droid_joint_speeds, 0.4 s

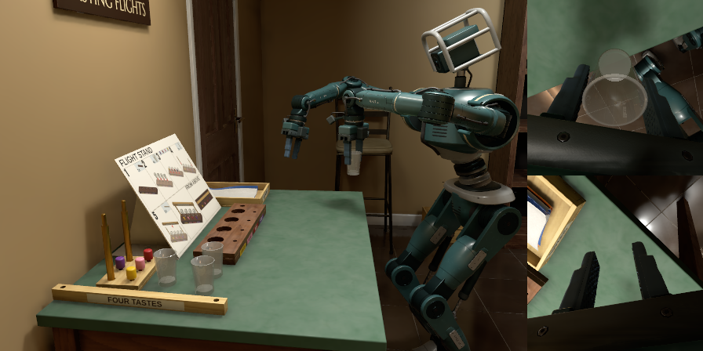R joints 111 27 -118 69 -65 63 -90, 623 -161 137, 24 18 -95, -78 -54 -30, 35. L joints 105 29 -94 96 104 -92 12, 459 96 164, -1 -1 -100, -81 -58 1, 51. Torso joints 361. Base. Camera 964 1509 488, -13 -96 -25, -99 14 -3

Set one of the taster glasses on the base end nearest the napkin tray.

[0.00, 0.00, 0.00, 0.00, 0.00, 0.00, 0.00, 0.68, 0.00, 0.00, 0.00, 0.00, 0.00, 0.00, 0.00, 0.55, 0.000, 0.003, 0.059, -0.080]
